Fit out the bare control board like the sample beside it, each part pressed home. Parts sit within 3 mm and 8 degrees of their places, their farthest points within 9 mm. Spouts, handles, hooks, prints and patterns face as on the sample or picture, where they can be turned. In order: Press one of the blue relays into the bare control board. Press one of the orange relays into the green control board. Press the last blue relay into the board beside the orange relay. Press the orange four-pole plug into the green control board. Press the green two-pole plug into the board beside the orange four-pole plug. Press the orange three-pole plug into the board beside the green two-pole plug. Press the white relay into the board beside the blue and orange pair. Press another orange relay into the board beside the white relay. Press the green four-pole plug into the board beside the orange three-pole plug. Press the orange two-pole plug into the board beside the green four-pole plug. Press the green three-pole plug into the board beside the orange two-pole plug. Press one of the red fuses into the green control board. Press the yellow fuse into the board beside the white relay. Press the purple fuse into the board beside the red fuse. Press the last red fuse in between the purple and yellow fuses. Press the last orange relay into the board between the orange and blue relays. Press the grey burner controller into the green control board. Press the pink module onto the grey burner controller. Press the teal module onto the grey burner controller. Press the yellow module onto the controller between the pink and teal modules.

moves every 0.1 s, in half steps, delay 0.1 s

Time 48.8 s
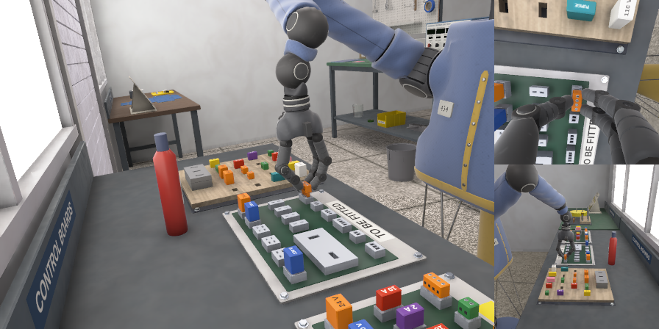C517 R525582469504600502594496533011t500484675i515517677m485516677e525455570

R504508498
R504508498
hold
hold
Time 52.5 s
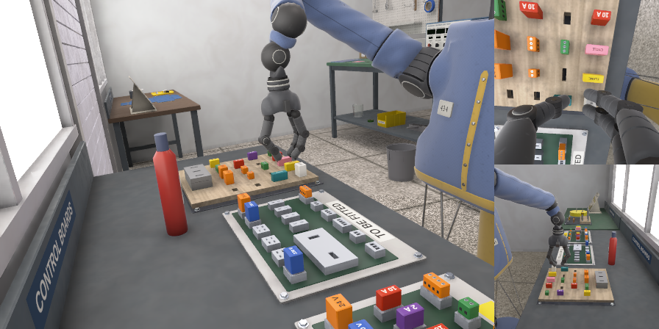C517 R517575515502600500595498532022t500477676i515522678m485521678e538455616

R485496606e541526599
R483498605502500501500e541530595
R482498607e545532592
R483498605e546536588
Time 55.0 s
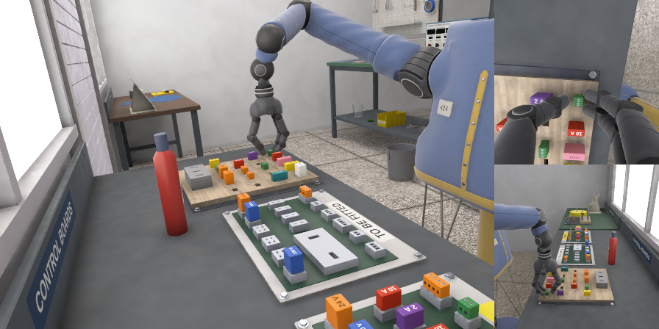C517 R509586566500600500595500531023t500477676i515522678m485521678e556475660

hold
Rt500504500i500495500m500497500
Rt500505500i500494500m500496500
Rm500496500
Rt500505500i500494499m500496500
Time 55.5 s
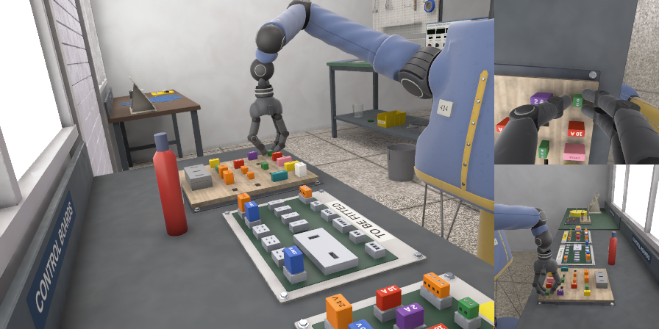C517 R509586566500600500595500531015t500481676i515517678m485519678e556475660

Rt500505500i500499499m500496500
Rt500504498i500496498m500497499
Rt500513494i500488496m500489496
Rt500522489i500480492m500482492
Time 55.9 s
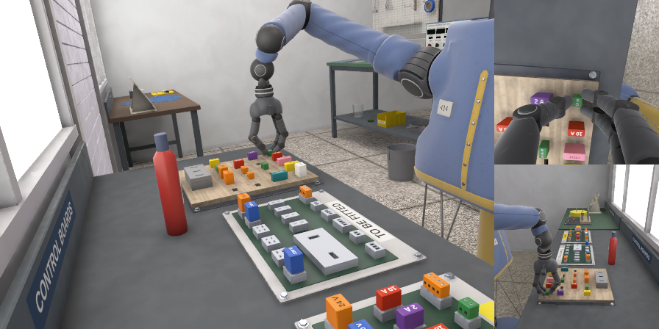C517 R509586566500600500595500531011t500483676i515516678m485517678e556475660

R503496500t500517492i500485494m500486494
R503488500t500517492i500485494m500485494
R502480497
R502472497e510490502
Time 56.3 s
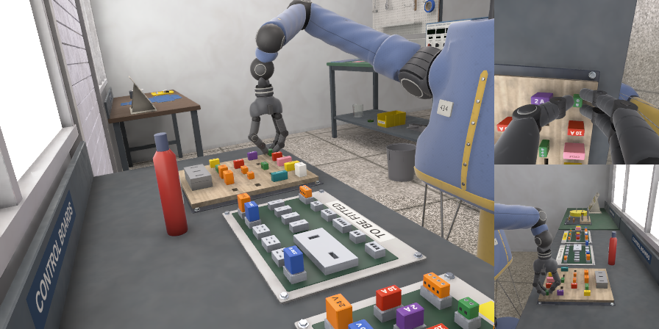C517 R509585566500600500595500531009t500484676i515514678m485516677e557475660

R504466498e512488504
R503458500e512488504
R503456495e510486500
R507462473e499480484
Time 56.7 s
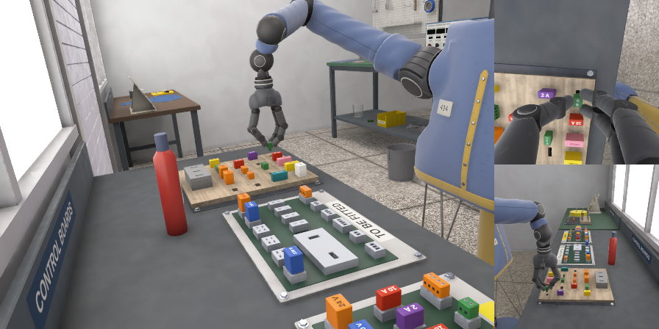C517 R509578566499600500595500531009t500484676i515514678m485516677e559472660

R511472446e484472464
R517484417501500498500e465466442
R520494397e454466426
R523498387e450468419
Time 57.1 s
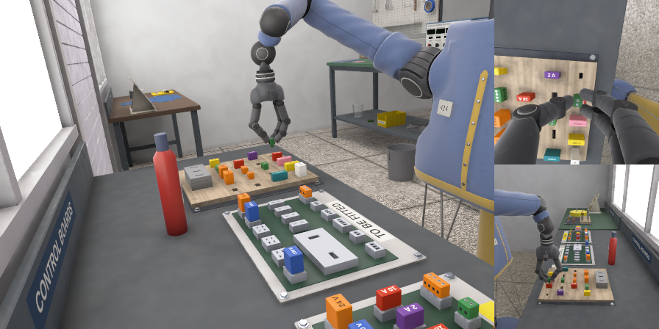C517 R511574554500600501595500531009t500484676i515514678m485516677e556465652

R524498388t500519491i500483493m500483493e452472418
R524498388498500499500t500522489i500481492m500481492e453476416
R524498388t500524488i500479491m500479491e456480413
R522498388498500499500e458482410
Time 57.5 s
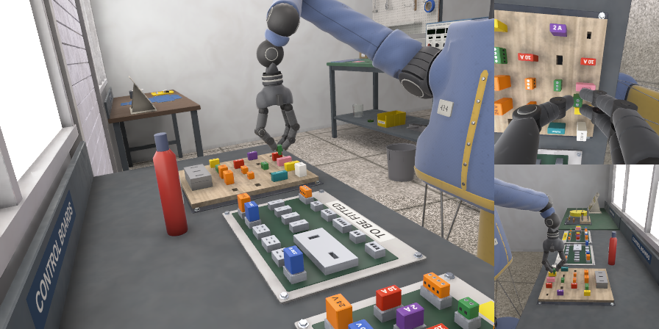C517 R515574530501600501595499531008t500485675i515514678m485516677e545457632

R523500387t500524488i500480491e460486407
R523498387e463488406
R524498385498500499500e465492403
R523496387e470492403
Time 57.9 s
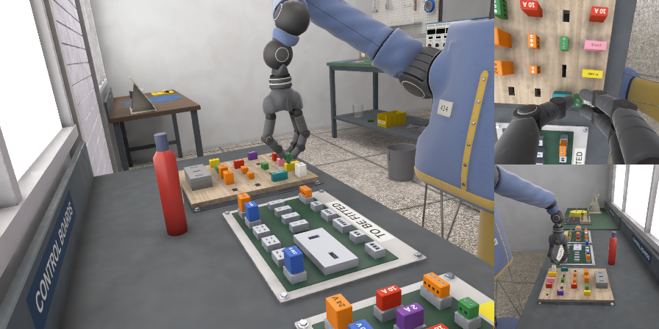C517 R519574507501600502595498531008t500485675i515514677m485516677e537452610

R523498387e473496403
R523498390498500499500e477498404
R523498387t500522489i500482492m500481492e478500399
R523498387t500523489i500481492e482502400
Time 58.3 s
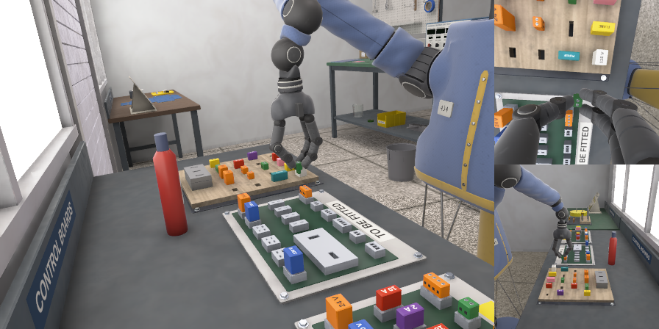C517 R523574484502600502595497531008t500485675i515514677m485516677e531450588

R523500390t500520490i500483493m500482492e486504400
R522508398t500523489i500481492m500480491e487512406
R517514412498500499500t500524488i500480491m500479491e488516419
R513524443
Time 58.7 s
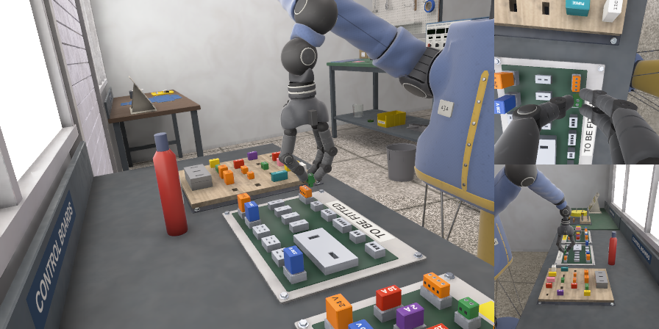C517 R527575462502600502595497531008t500485675i515514678m485516677e529450565

R508530471t500522490i500482493m500481492
R504524491t500519491i500484493m500483493
R502514497t500516493i500486495m500485494
hold
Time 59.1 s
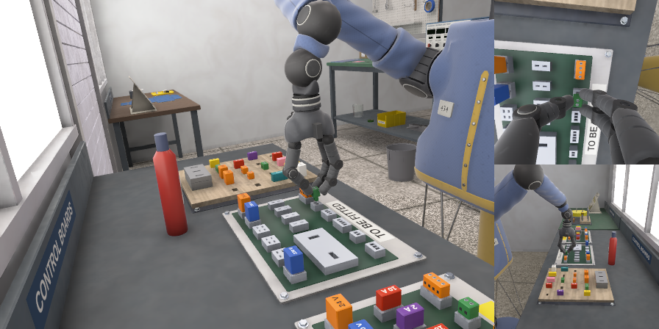C517 R528580456503600501595497531008t500484675i515514678m485516677e527454557

R503500500
hold
hold
R506500499500496503500
R507502500501490506500
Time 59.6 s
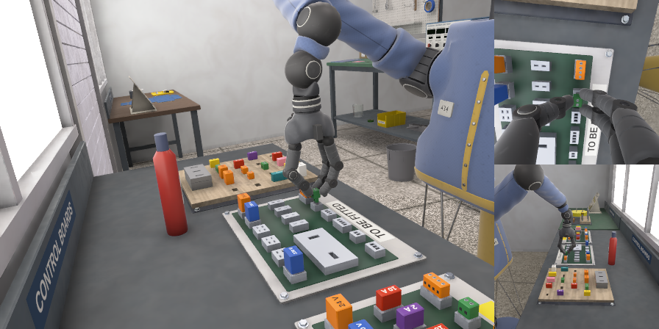C517 R528581456503600501595497531008t500484676i515514678m485516677e526454557

R507502500
R504502501
R503504500499500502500
R501506498
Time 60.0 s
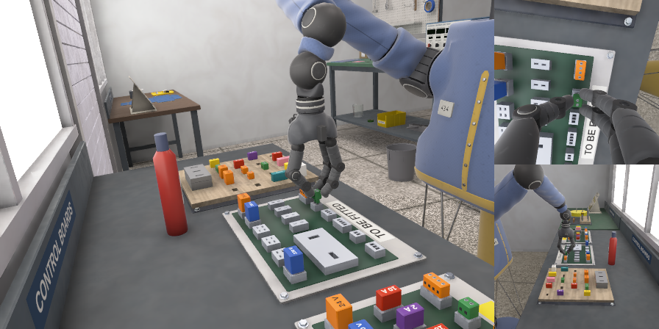C517 R529582456500600501594499535008t500484676i515514678m485516677e527453556

R501506498
R503508500t500518492i500485493m500484493
R503508500t500521490i500483492m500482492
Rt500523489i500481491m500480491
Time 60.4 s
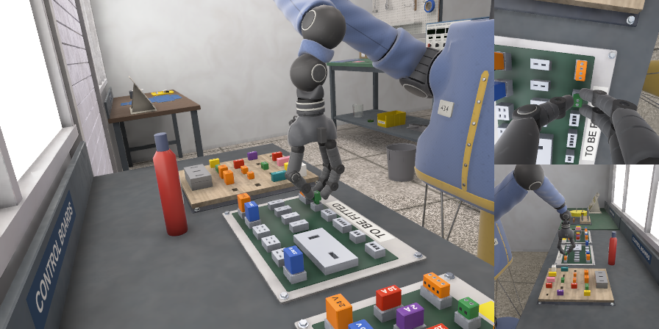C517 R529583456500600501594500535008t500484676i515514678m485516677e526454556

Rt500524488i500480491m500479491
hold
R503504500
R503512500
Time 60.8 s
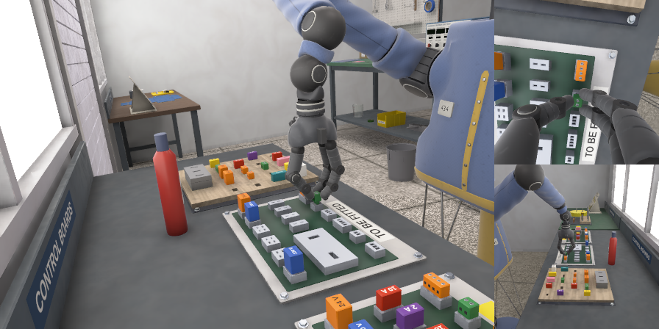C517 R529583456500600501594500535008t500485675i515513678m485516677e526454556

R503520500
R503524500
R503526500
R503522500
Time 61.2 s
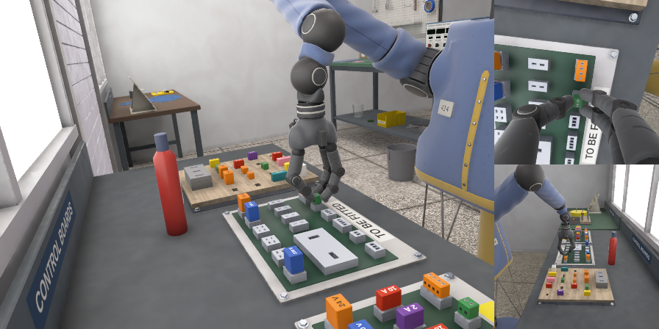C517 R529585456500600501594500535007t500485675i515513677m485516677e525456556

R503522500t500524488m500481492
R503516500
R503510500
R503506500
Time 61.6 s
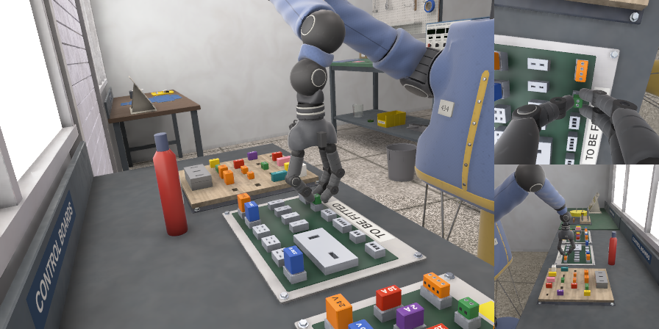C517 R528585456500600501594500535007t500485675i515513677m485516677e525456556

R503500500
Re502496497
hold
hold
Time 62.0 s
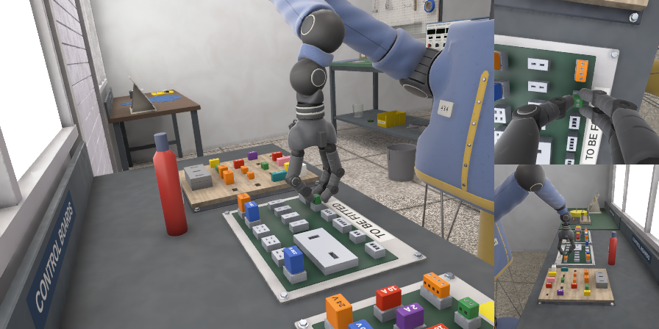C517 R528585456500600501594500535007t500485675i515513677m485516677e525455556

hold
R503498500t500513495i500490496m500490497
R503496500t500500499i500499500m500499500
Rt500499500i500501500m500501500
Rt500498500i500502500m500502500
Rt500497500i500503500m500503500
R504496498
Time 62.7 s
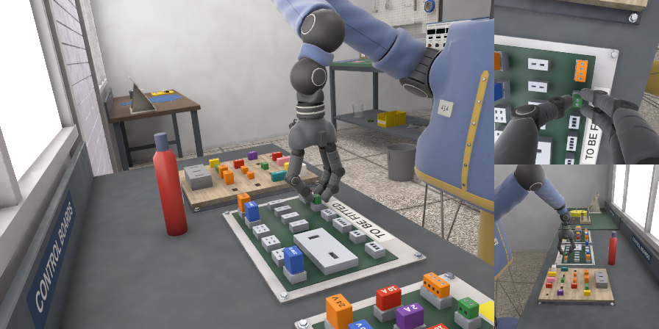C517 R529585456500600501594500535012t500482676i515516678m485518678e526455556

R504488498i500502499m500503499
R503478500t500500499i500502499m500501499
R498460506m500499500
R493448517t500499500i500503500m500500501
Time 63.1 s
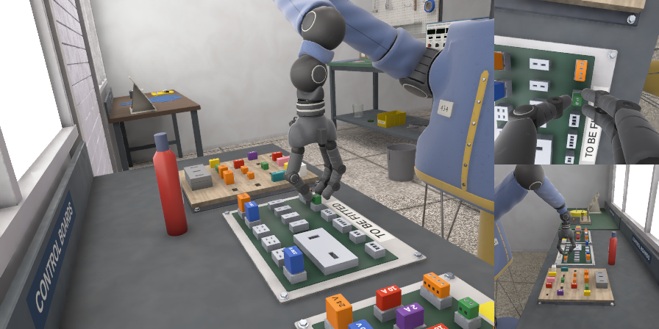C517 R529583456500600501594500535017t500480675i515518677m485521677e526454556

R476454544500502500500t500498501i500503501
R460470572t500497502m500501501e508490576
R448488588m500501500e505498587
R447494590m500501500e504504586
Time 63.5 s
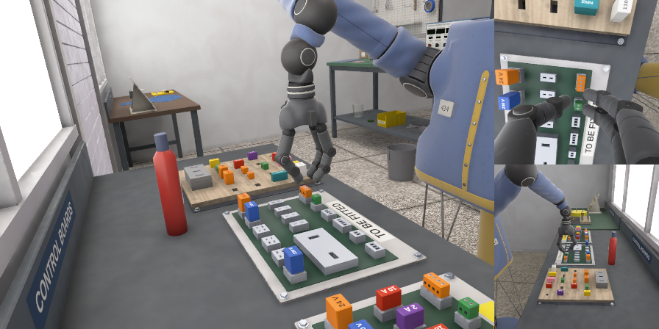C517 R524574465500600501594500534020t500479676i515521678m485521678e529450568

R449498587500502500500t500499500e503508583
R448498588
R450498589502502501500
R450496589
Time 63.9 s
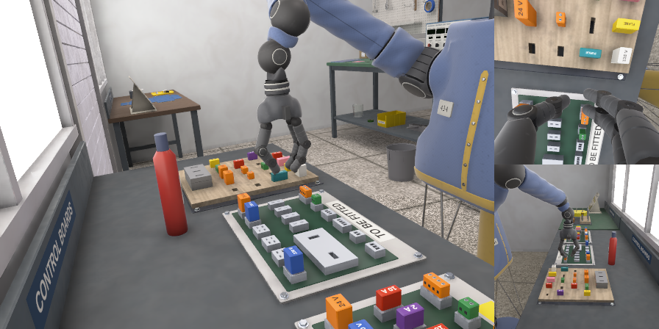C517 R512574484500600500594500533022t500477676i515521678m485522678e530451586

R449496591502502501500e515510574
R448496588e517508570
R448498588502502501500e515512569
R448498588e515514566
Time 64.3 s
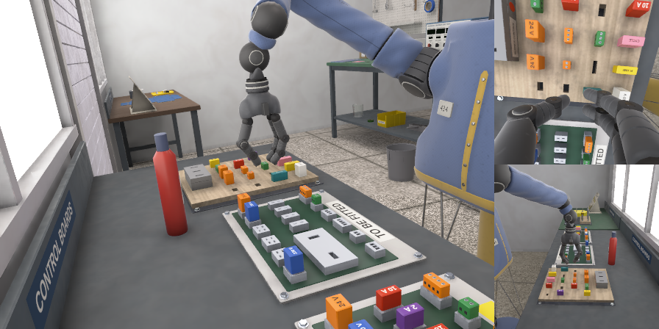C517 R501574504500600500595500532022t500477676i515521678m485522678e533453603

R451498585502502501500e515514562
R456498577e513514555
R467502562502502501500e507514542
R476506544e504514529
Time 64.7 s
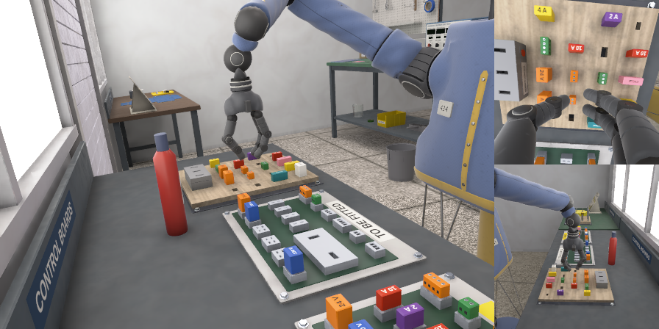C517 R491574522500600500595500531022t500477676i515521678m485522678e537456616

R487508522
R497508508
hold
hold
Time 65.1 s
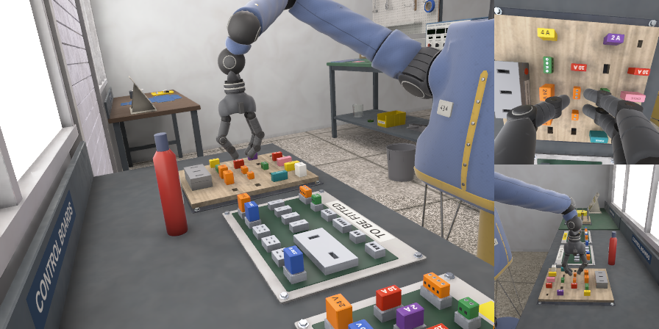C517 R487576528500600500595500531022t500477676i515521678m485522678e537458620

hold
hold
R502512497499500502500
R502526497
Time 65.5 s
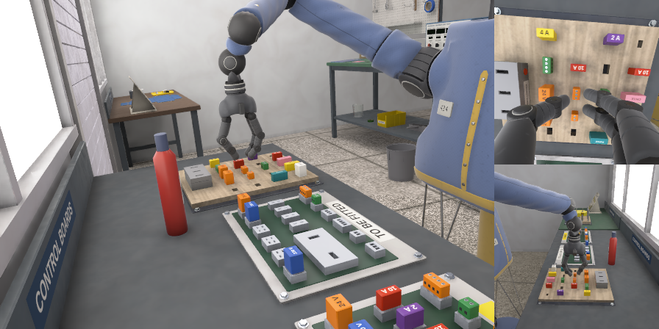C517 R487576528500600500595500531022t500477676i515521678m485522678e537458620

R501536498
R501534498e478534507
R503526500e479540512
R503518500e481538513
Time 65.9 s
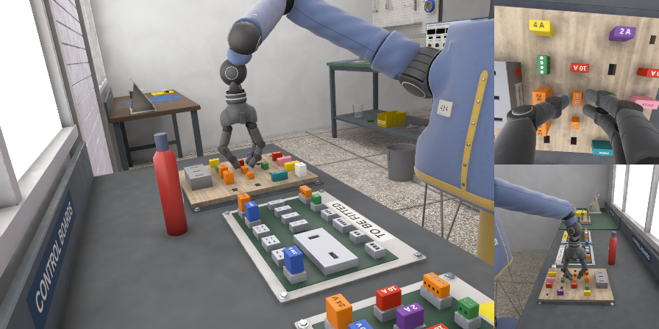C517 R487584528500600500595500531022t500477676i515521678m485522678e534462620

R503508500e489524509
hold
hold
R502496497
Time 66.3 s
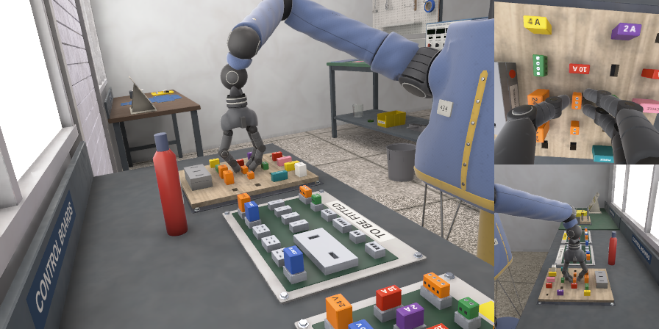C517 R487586528499600500595501531022t500477676i515521678m485522678e532467622

hold
hold
Rt500504500i500496500m500496500
Rt500505500i500495500m500495500
Ri500495500
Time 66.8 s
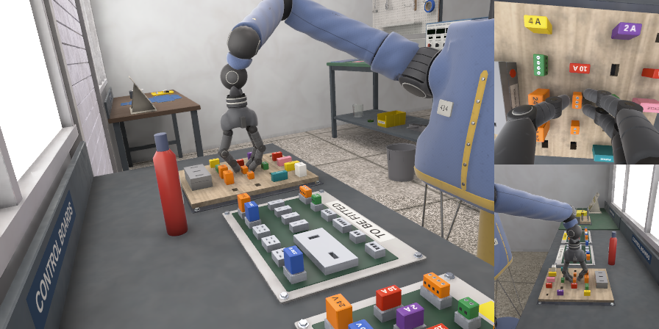C517 R487586528499600500595501531021t500477676i515521678m485521678e532467622

Rt500505500i500495500m500495500
Rt500504499i500497499m500497499
Rt500514494i500489496m500489496
Rt500523488i500482492m500482492
Rt500526487i500479491m500480491
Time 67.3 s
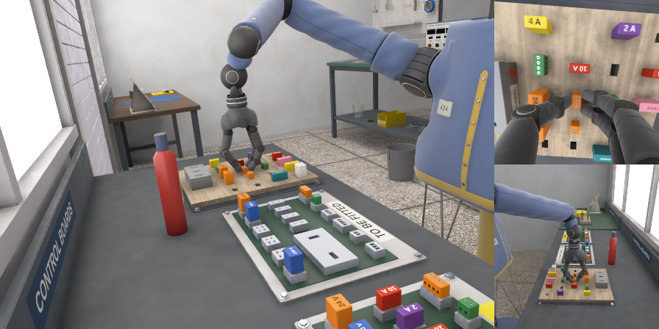C517 R487586528499600500595501531013t500482677i515516678m485517678e532467622

Rt500526487i500478490m500479491
R504488498t500525488
R504480498
R503472500
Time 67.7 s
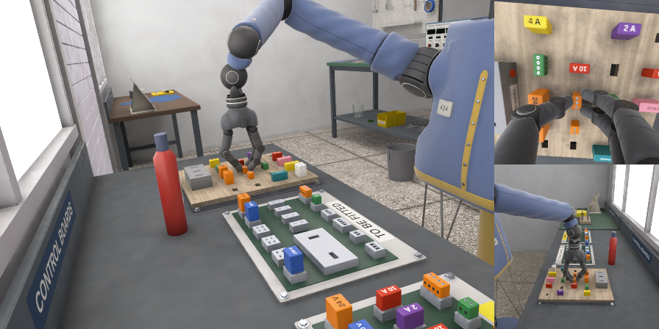C517 R487586528500600500595501531010t500483676i515516678m485516678e532466622

R501466498
R501460498
R505456493
R516462477
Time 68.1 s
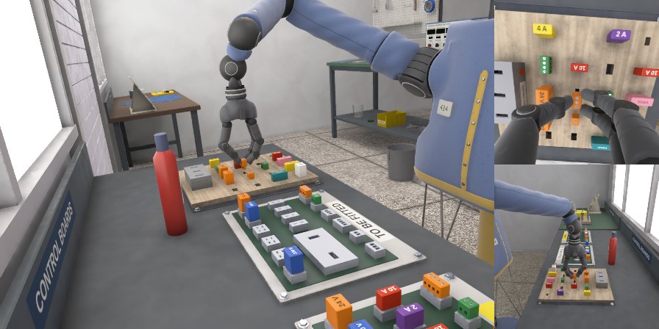C517 R487579528499600500595501531010t500483676i515516678m485516678e534464622

R528472453e497480469
R541486426501498498500e487482449
R550494411e480486435
R555498404501500498500e478492431
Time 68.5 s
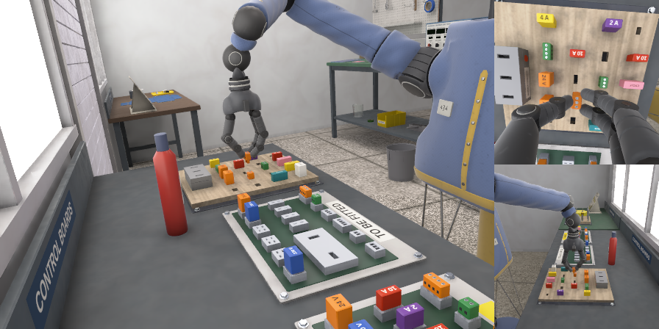C517 R491573519500600500595501531010t500483676i515516678m485516678e534459616

R556498402e478494431
R556498402e479494429
R556498405e479494425
R555498404500500497500e480496423
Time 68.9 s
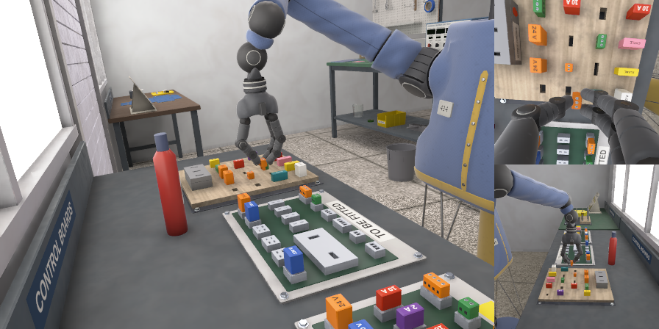C517 R502574500500600501595500531010t500483676i515516678m485516678e530456600

R556498402e484498421
R555498404e487500420
R555498404e488500419
R554498406e489502417
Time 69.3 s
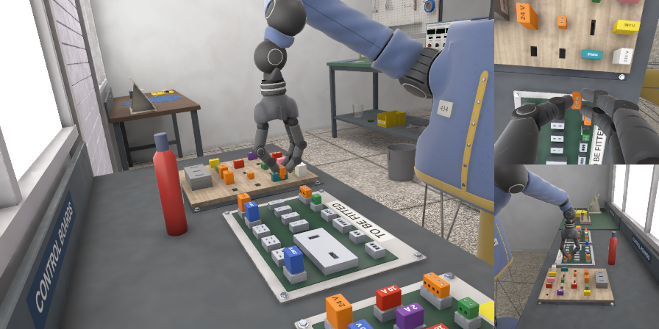C517 R513574479501600501595499531010t500483676i515516678m485516678e527454582

R555498404500500497500e492504414
R556498402e496504412
R554500406e497504413
R551506413e497510417
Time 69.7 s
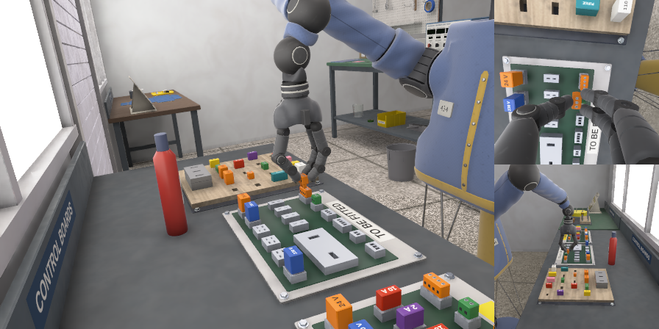C517 R524574459502600501595498531010t500483676i515516678m485516678e526454563

R544514423e495516426
R531526448498502499500e492522448
R516532474
R507526493
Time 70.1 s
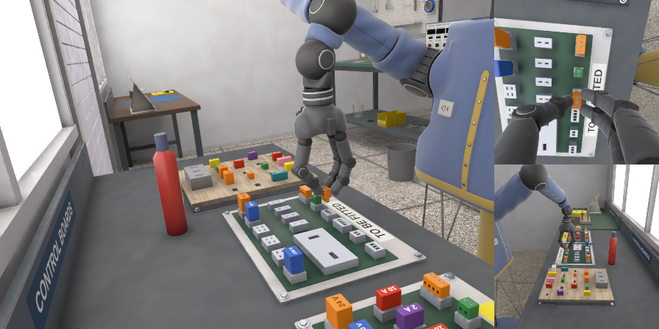C517 R532577444502600501595497530010t500483676i515516678m485516678e526456547

R504514498
hold
hold
hold
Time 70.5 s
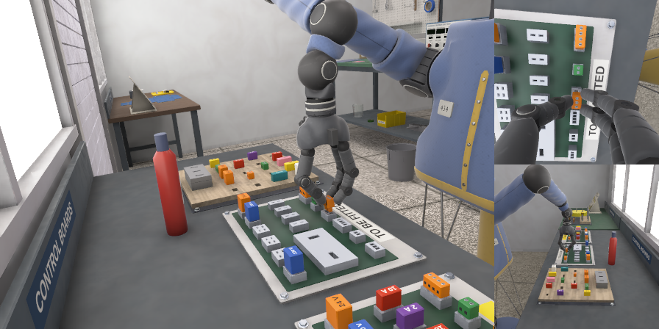C517 R533581443503600501595497530010t500483676i515516678m485516678e524458545

R501498498
hold
hold
R502500501
R502502501
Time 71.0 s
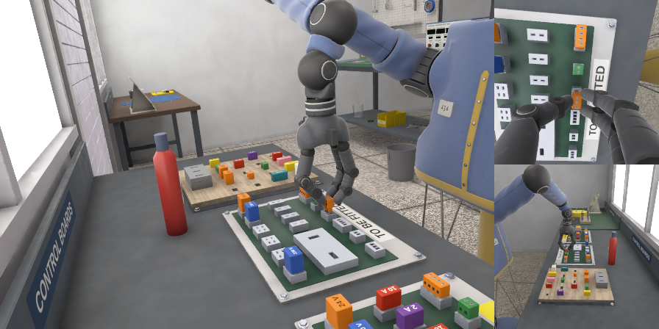C517 R533581443503600501595497530010t500483676i515516678m485516678e524458546

R503504500
R503504500
R503504500
R501504498
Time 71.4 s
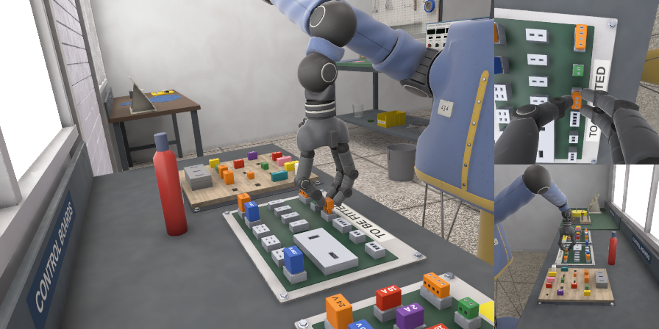C517 R533582443503600501595497530010t500483676i515516678m485516678e524459546

R503508500
R503510500
hold
hold
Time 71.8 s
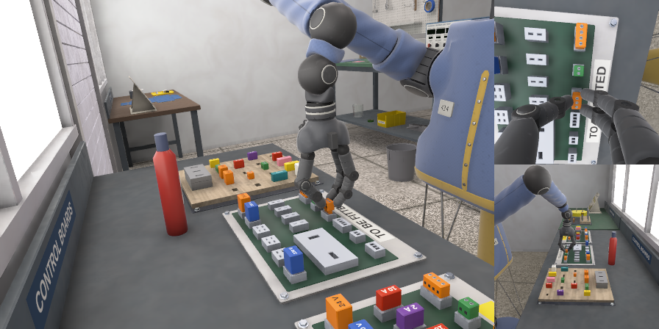C517 R533583443503600500595497530010t500483676i515516678m485516678e523460546

hold
R503514500
R503522500
R501526498
R501528498
